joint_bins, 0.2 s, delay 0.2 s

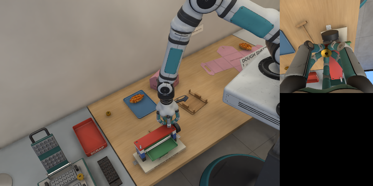R joints -39 48 116 0 15 -63, 397 279 907, 0 0 -100, -21 98 0, 23, tips 0 -21 146, 19 -6 147, 11 16 146, -10 15 146, -19 -6 147. Torso joints 866. Base. Camera -137 824 1846, 58 -44 -69, -69 -71 -13

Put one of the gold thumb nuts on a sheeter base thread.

128 128 128 127 128 208 13 128 128 128 128 128 128 128 128 128 128 128 128 128 128 128 128 128 128 128
